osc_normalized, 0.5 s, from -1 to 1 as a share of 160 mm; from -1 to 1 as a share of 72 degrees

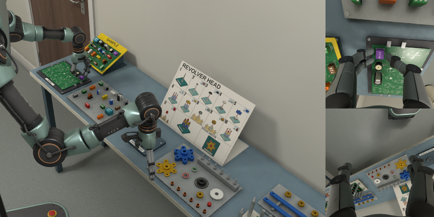R 509 -358 243, 0 0 -100, 0 100 0, 126, tips 0 -75 146, 12 74 147, -12 74 147. L 405 497 31, 1 2 -100, -89 -45 -2, 25, tips 0 22 145, 12 -21 147, -12 -21 147. Base. Camera 229 -1244 1245, 27 72 -64, 95 -30 6

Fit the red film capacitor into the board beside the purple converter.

[0.000, 0.000, 0.000, 0.000, 0.000, 0.000, -1.00, 0.000, 0.000, 0.000, 0.000, 0.000, 0.000, 0.000, 0.000, 0.000, -0.018, -0.451, 0.132, 0.003, -0.007, -0.006, 0.64, 0.000, -0.002, 0.000, 0.000, 0.003, 0.000, 0.000, 0.000, 0.000, 0.000, 0.000, 0.000]
